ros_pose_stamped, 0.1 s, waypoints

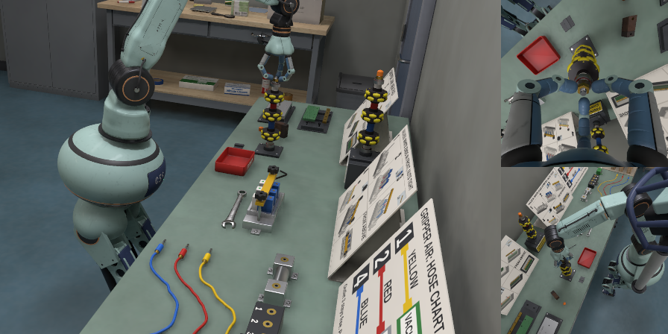R 374 279 264, 0 0 -100, 89 46 0, 24, tips 0 -20 132, 17 10 132, -18 10 133. Base. Camera 634 -1489 755, -16 89 -42, 97 21 8
pose: {position: {x: 0.3741, y: 0.2787, z: 0.2640}, orientation: {x: -0.522, y: -0.853, z: 0.000, w: 0.002}}
gripper: {position: 0.0244}
thumb: {thumb_x: 0.0000, thumb_y: -0.0198, thumb_z: 0.1321}
index: {index_x: 0.0173, index_y: 0.0103, index_z: 0.1323}
middle: {middle_x: -0.0181, middle_y: 0.0098, middle_z: 0.1325}
base: {forward: 0.0000, left: 0.0000, turn_left: 0.000}

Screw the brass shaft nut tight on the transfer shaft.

pose: {position: {x: 0.3741, y: 0.2785, z: 0.2639}, orientation: {x: -0.216, y: -0.976, z: 0.000, w: 0.002}}
gripper: {position: 0.0249}
thumb: {thumb_x: 0.0000, thumb_y: -0.0194, thumb_z: 0.1321}
index: {index_x: 0.0171, index_y: 0.0106, index_z: 0.1323}
middle: {middle_x: -0.0184, middle_y: 0.0097, middle_z: 0.1326}
base: {forward: -0.0006, left: 0.0000, turn_left: 0.000}
